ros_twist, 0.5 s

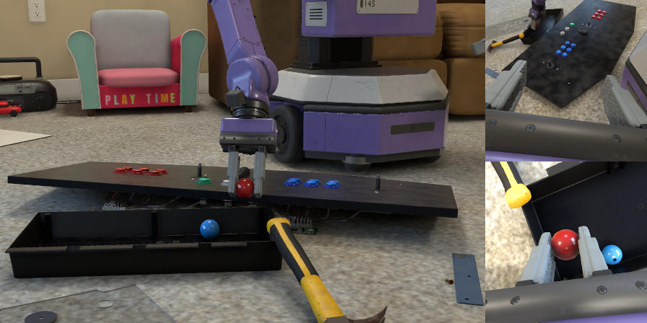R 572 -623 107, 44 -28 -86, -54 -84 0, 32. L 429 64 340, -7 -94 -32, -93 18 -33, 94. Camera 1527 -1069 389, -89 41 -22, 42 91 -1

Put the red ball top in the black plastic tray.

right_twist: {linear: {x: 0.000, y: 0.001, z: 0.000}, angular: {x: -0.01, y: -0.01, z: 0.00}}
right_gripper: {position: 0.000}
left_twist: {linear: {x: 0.000, y: 0.000, z: 0.000}, angular: {x: 0.00, y: 0.00, z: 0.00}}
left_gripper: {position: 0.094}
